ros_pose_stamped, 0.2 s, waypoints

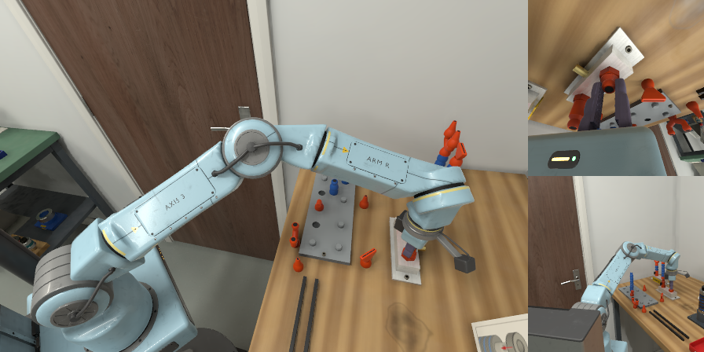R 654 -295 68, -1 0 -100, -99 -11 1, 18. Camera 263 -406 633, 35 64 -69, 81 -57 -12
pose: {position: {x: 0.6542, y: -0.2954, z: 0.0678}, orientation: {x: 0.745, y: -0.667, z: -0.002, w: 0.002}}
gripper: {position: 0.0177}

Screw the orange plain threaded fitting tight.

pose: {position: {x: 0.6544, y: -0.2950, z: 0.0678}, orientation: {x: 0.706, y: -0.708, z: 0.000, w: 0.006}}
gripper: {position: 0.0001}
